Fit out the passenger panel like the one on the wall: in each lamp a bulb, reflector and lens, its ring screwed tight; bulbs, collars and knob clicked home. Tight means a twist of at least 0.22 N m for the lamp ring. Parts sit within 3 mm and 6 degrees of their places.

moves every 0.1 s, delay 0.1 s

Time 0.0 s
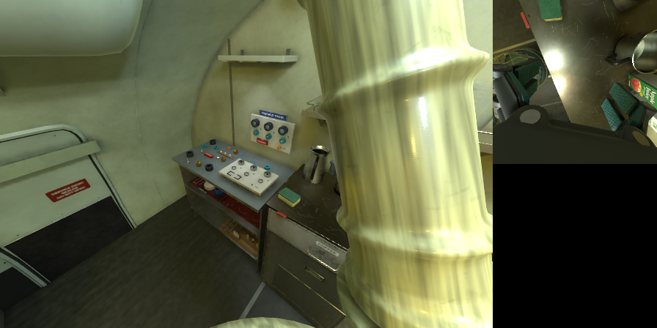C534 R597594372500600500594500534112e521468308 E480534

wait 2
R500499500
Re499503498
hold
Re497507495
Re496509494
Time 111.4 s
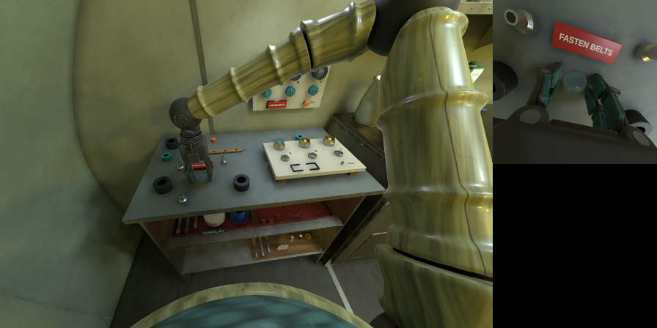C540 R459605355500600500599500514037e568496340 E492540

hold
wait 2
R500492500
R501484500
R506477501e511494494
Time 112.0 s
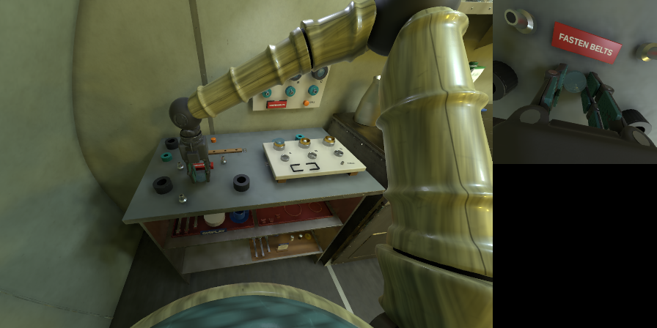C540 R460604355500600500599500514037e568496339 E492540

R511473503e517494492
R519473507e523495491
R527475510e529497490
R535478513e536499490
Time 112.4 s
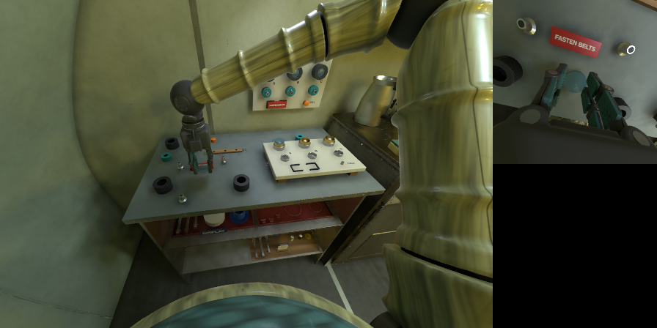C540 R464593357500600500599500514037e575493336 E492540

R542481515e540501489
R546485517e542504489
R548488518e543507488
R549490518500500499500e542509488
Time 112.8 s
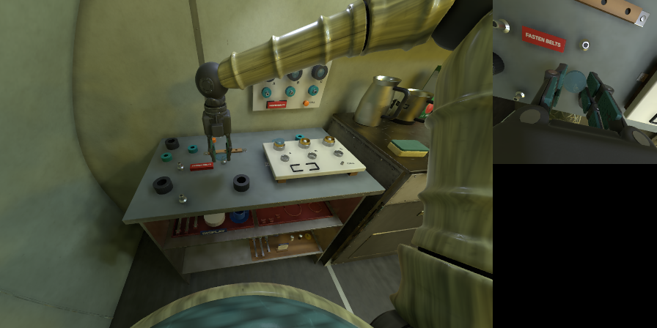C540 R484584364500600500599501514037e598495330 E492540

R549492518e541510487
R549494519e539511487
R549495519e538512486
R550496519e537513486
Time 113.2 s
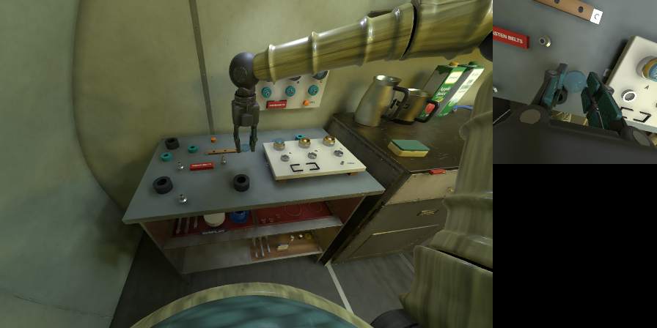C540 R503581371500600500599500515037e611498325 E492540

R550496519e535514486
R550497519e533515486
R549498519e531516486
R549499519e529516486
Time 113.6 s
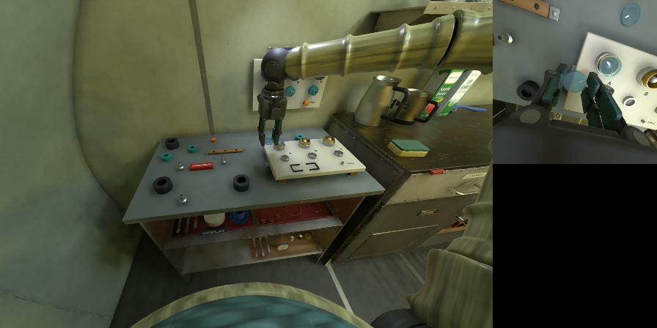C540 R524579379500600499599500515037e627505319 E492540

R550500518e528516486
R550501518e526516486
R548502518e524516487
R542505517e519515490
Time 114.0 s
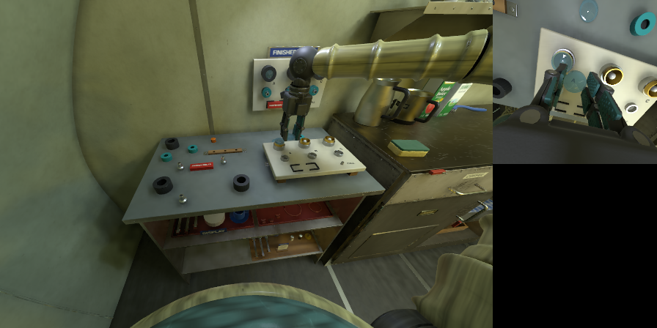C540 R548580388500600499599500515037e642514311 E492540

R535507514e515513493
R523509509
R512509505
R503506501
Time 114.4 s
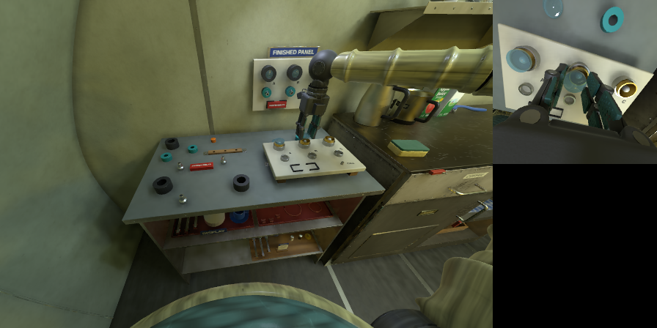C540 R561582393500600499599500514037e647518309 E492540

hold
R499499500
hold
hold
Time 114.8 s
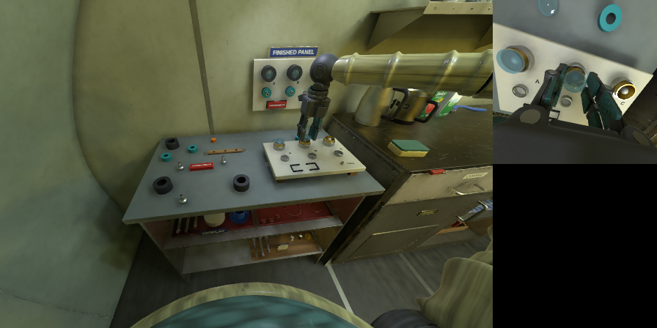C540 R562584394500600500599500514037e647519309 E492540

hold
hold
hold
hold
R499499500
hold
hold
R499500500
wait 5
R500502499
R500505499
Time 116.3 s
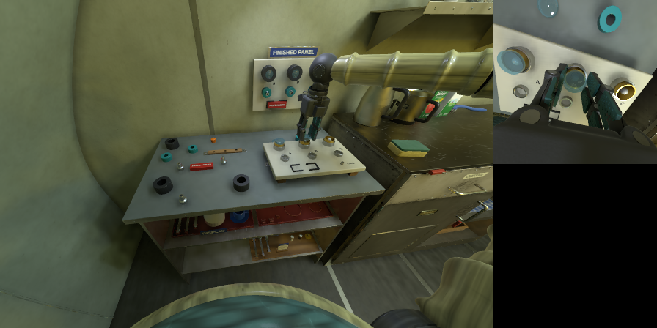C540 R562584394500600500599500514037e647519309 E492540

R500506499
R499505500
R499503500
R500501500500500500515
